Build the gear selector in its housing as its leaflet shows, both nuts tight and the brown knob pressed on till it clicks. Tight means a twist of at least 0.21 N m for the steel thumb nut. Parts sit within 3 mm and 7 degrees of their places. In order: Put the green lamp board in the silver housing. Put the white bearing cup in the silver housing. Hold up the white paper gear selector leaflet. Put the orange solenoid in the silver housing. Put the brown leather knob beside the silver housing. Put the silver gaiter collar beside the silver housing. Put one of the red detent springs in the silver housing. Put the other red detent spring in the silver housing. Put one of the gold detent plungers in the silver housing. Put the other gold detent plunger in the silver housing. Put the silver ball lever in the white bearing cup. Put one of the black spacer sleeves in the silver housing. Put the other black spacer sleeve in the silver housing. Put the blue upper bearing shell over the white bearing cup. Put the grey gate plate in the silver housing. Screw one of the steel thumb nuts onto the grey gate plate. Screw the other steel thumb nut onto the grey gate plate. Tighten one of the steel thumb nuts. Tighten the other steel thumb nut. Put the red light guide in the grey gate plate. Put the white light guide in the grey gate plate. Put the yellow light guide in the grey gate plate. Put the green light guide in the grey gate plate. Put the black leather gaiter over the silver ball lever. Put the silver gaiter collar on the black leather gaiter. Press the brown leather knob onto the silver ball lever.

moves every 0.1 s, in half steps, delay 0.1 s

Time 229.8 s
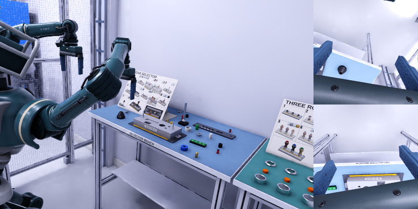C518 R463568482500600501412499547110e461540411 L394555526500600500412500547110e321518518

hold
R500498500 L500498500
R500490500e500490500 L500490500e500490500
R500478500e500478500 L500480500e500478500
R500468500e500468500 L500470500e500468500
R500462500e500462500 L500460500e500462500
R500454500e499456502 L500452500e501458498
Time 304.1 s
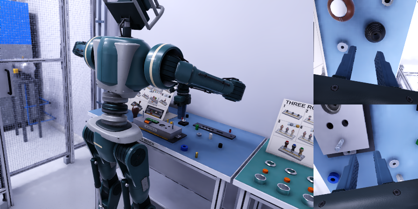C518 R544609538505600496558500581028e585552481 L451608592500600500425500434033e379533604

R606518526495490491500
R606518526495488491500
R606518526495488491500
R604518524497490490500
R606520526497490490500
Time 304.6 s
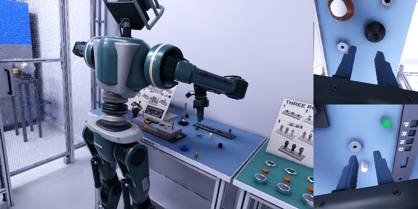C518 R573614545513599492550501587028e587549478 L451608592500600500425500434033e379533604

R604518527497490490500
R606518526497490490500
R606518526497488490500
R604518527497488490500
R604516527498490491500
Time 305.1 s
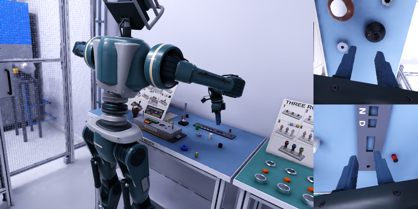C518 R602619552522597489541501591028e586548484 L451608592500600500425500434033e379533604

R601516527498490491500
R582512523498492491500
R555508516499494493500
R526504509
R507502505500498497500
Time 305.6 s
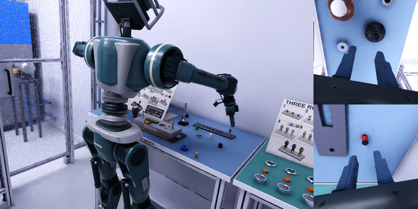C518 R624622557528595489535501594028e582550495 L451608592500600500425500434033e379533604

hold
hold
R491516502
R485530504
R488534505
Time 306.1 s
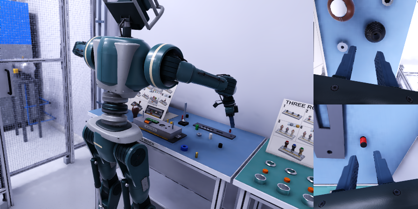C518 R623625558529595489535500594028e581551496 L451608592500600500425500434033e379533604

R496530501
R497520500
hold
hold
R500500500500500500472
hold
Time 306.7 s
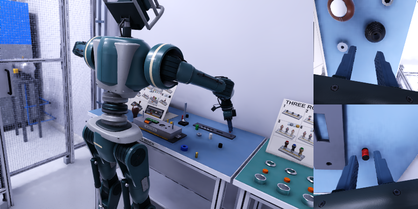C518 R622630558529595489535500594028e579554498 L451608592500600500425500434033e379533604

hold
hold
hold
hold
R500496500
R494478500
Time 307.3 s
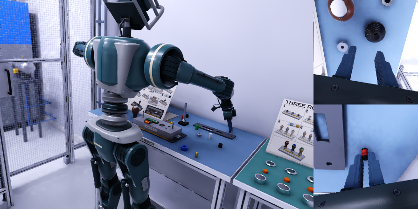C518 R622630558529595489535500594010e579554498 L451608592500600500425500434033e379533604

R485458497
R451460489501500502500
R419472482
R403484478
R398492479
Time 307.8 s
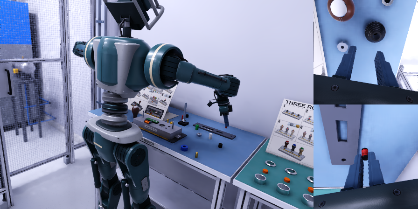C518 R612622556529595490534499594010e584549490 L451608592500600500425500434033e379533604

R395498478
R397498477
R397498477
R398496479
R397496480e496504514
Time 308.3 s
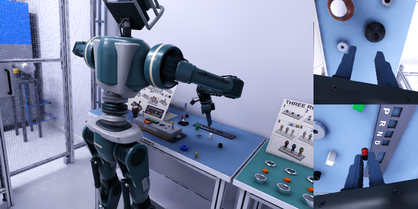C518 R584620550530595490534499594010e585550485 L451608592500600500425500434033e379533604

R397498480
R398496479500500503500
R398496479
R398496479
R401496479
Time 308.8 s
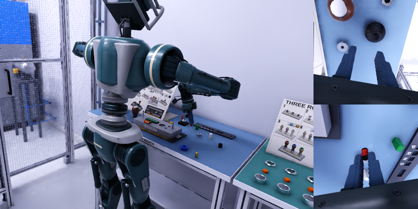C518 R556619545529595490534499594010e583553490 L451608592500600500425500434033e379533604

R401496479
R405496481e472502557
R425496485e478482558
R450496490498502501500e483476545
R474500494
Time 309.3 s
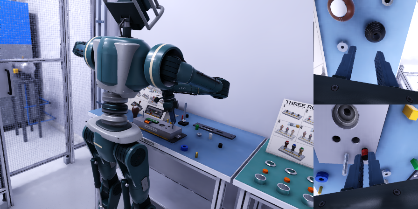C518 R530618540530595490534499594010e576555504 L451608592500600500425500434033e379533604

R492500496
hold
hold
hold
R498504501
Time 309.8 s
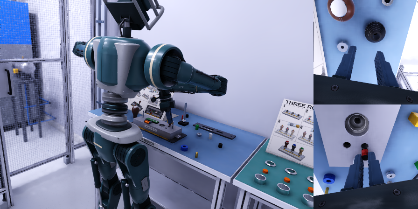C518 R527618539529595489535500594010e575554506 L451608592500600500425500434033e379533604

R498508501
R497510500
R499510498
R500508500
R500508500
